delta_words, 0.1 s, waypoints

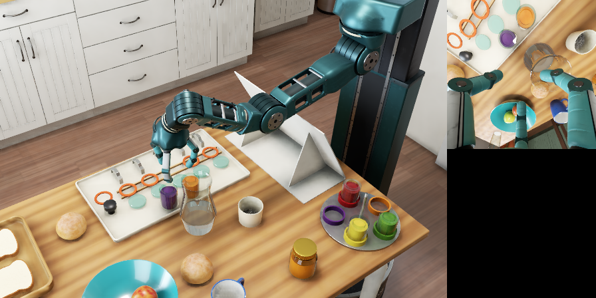R -135 921 1004, 0 100 0, 77 0 -64, 70, tips 0 -43 152, 37 22 152, -37 22 152. Base. Camera 1155, 0 65 76, 100 0 0

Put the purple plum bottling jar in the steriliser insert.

R right 2 up 1 near 2 tipaway 0 open 1t500500500i500500500m500500500 B521499466
